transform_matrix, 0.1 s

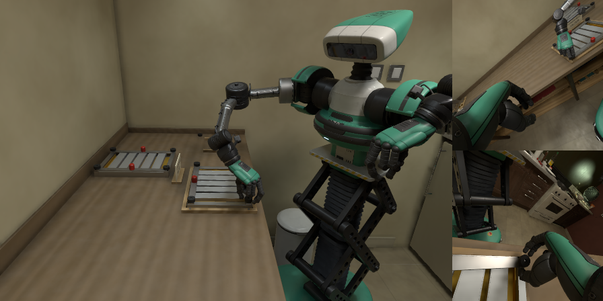R 425 -61 51, 0 1 -100, -53 85 1, 34, tips 14 22 124, 24 71 125, 6 71 126, -10 40 66, -22 39 59. L 327 309 285, -1 0 -100, -88 48 1, 16, tips 15 -31 125, 23 -61 126, 7 -62 126, -10 -40 66, -21 -39 59. Base. Camera 944 625 573, -49 -79 -38, -86 52 3
right matrix: -0.846 -0.533 -0.003 0.425 -0.533 0.846 0.012 -0.061 -0.004 0.011 -1.000 0.051; gripper: 0.034; thumb: 0.014 0.022 0.124; index: 0.024 0.071 0.125; middle: 0.006 0.071 0.126; ring: -0.010 0.040 0.066; little: -0.022 0.039 0.059
left matrix: -0.478 -0.878 -0.013 0.327 -0.878 0.478 0.000 0.309 0.006 0.011 -1.000 0.285; gripper: 0.016; thumb: 0.015 -0.031 0.125; index: 0.023 -0.061 0.126; middle: 0.007 -0.062 0.126; ring: -0.010 -0.040 0.066; little: -0.021 -0.039 0.059
base: 0.000 0.000 0.000

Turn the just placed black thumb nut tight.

right matrix: -0.465 -0.885 0.003 0.425 -0.885 0.465 0.008 -0.061 -0.008 0.001 -1.000 0.050; thumb: 0.015 0.022 0.124; little: -0.021 0.040 0.059
left matrix: -0.478 -0.878 -0.013 0.327 -0.878 0.478 -0.001 0.310 0.007 0.011 -1.000 0.284; little: -0.021 -0.039 0.058
